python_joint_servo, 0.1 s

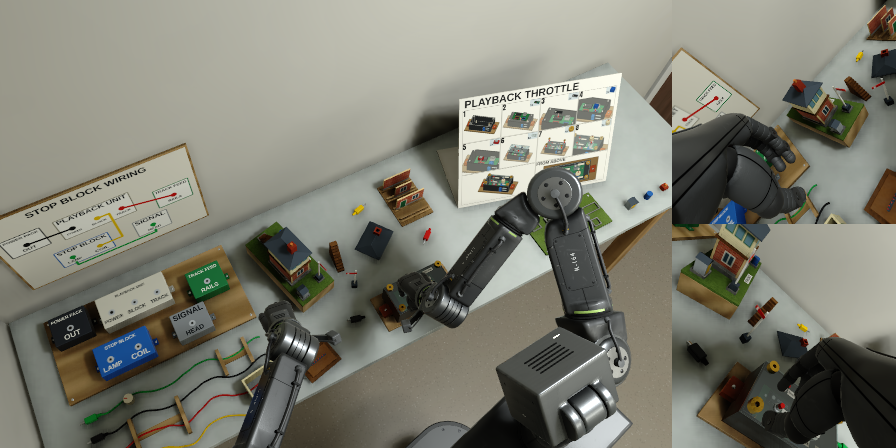R joints 124 25 -130 135 62 -73 130, 418 -96 957, 0 0 -100, 96 -27 0, 14, tips 13 21 104, 13 58 105, 5 37 62, -8 33 55, -17 33 50. L joints 134 54 -124 120 86 -54 48, 498 173 1082, 1 0 -100, -94 34 -1, 24, tips 13 -21 104, 20 -57 105, 5 -58 105, -8 -34 55, -18 -33 50. Torso joints 701. Base. Camera 130 383 2256, 36 -33 -87, -64 -76 2
right.servo_j([2.165, 0.434, -2.262, 2.365, 1.085, -1.270, 2.264])
right.gripper.move(0.014)
right.move_thumb(0.013, 0.021, 0.104)
right.move_index(0.013, 0.058, 0.105)
right.move_middle(0.005, 0.037, 0.062)
right.move_ring(-0.008, 0.033, 0.055)
right.move_little(-0.017, 0.033, 0.050)
left.servo_j([2.339, 0.943, -2.156, 2.088, 1.505, -0.936, 0.831])
left.gripper.move(0.024)
left.move_thumb(0.013, -0.021, 0.104)
left.move_index(0.020, -0.057, 0.105)
left.move_middle(0.005, -0.058, 0.105)
left.move_ring(-0.008, -0.034, 0.055)
left.move_little(-0.018, -0.033, 0.050)
torso.move(0.701)
base.move(0.000, 0.000, 0.000)

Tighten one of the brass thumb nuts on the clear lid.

right.servo_j([2.190, 0.517, -2.315, 2.386, 1.044, -1.242, 2.213])
right.gripper.move(0.013)
right.move_middle(0.005, 0.037, 0.061)
left.servo_j([2.338, 0.943, -2.157, 2.089, 1.503, -0.935, 0.832])
left.move_middle(0.005, -0.057, 0.105)
left.move_little(-0.017, -0.033, 0.049)
